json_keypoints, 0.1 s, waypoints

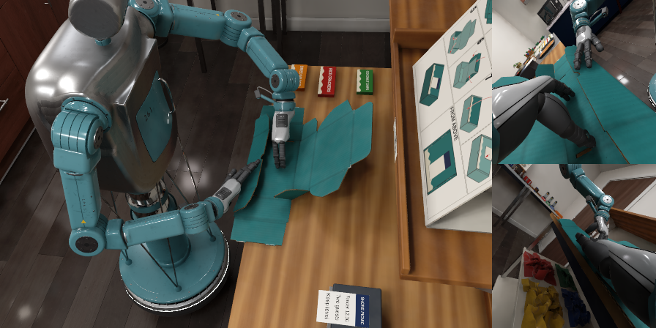R 373 -89 820, 27 42 -87, 43 75 50, 36, tips 56 104 74, 27 145 95, 7 164 86. L 478 52 876, 2 -2 -100, -6 100 -2, 91, tips 15 6 124, 21 -100 125, 3 -100 125. Base. Camera 642 -919 1977, -18 63 -76, 98 17 -10
{"right": {"points": [339.9, -139.3, 923.7, 360.7, -110.0, 805.8, 384.7, -68.2, 833.6], "thumb": [55.7, 103.7, 74.2], "index": [27.5, 144.8, 95.3], "middle": [6.9, 163.7, 85.8]}, "left": {"points": [476.4, 54.0, 996.0, 475.0, 107.3, 875.1, 481.5, -3.2, 877.0], "thumb": [14.9, 5.9, 124.3], "index": [21.1, -99.7, 125.2], "middle": [3.4, -100.1, 125.0]}, "base": [0.0, 0.0, 0.000]}

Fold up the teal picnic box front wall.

{"right": {"points": [343.5, -140.7, 919.7, 363.9, -108.3, 804.1, 382.9, -77.7, 823.3], "thumb": [55.4, 103.8, 74.1], "index": [26.6, 143.8, 96.4], "middle": [-4.1, 150.7, 103.8]}, "left": {"points": [476.9, 53.9, 983.9, 473.7, 110.9, 863.9, 481.2, -3.1, 864.0], "thumb": [13.9, 5.0, 124.5], "index": [21.1, -99.9, 125.2], "middle": [3.3, -107.4, 125.2]}, "base": [-0.1, -0.3, 0.000]}
